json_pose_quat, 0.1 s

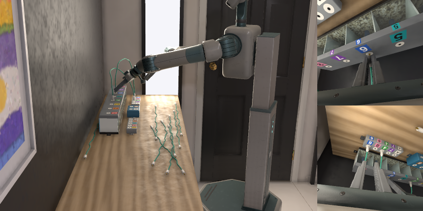R 766 -169 174, 53 45 -72, -65 76 0, 22. L 860 100 144, 73 7 -68, -10 100 0, 10. Base. Camera -505 2385 827, 40 -87 -29, -91 -42 1
{"right": {"position": [0.766, -0.169, 0.174], "rotation": [0.350, -0.320, 0.871, 0.129], "gripper": 0.022}, "left": {"position": [0.860, 0.100, 0.144], "rotation": [0.401, -0.044, 0.915, 0.021], "gripper": 0.010}, "base": [0.000, 0.000, 0.000]}

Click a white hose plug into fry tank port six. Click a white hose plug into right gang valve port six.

{"right": {"position": [0.767, -0.169, 0.173]}, "left": {"position": [0.860, 0.100, 0.139], "rotation": [0.394, -0.046, 0.918, 0.021], "gripper": 0.000}}
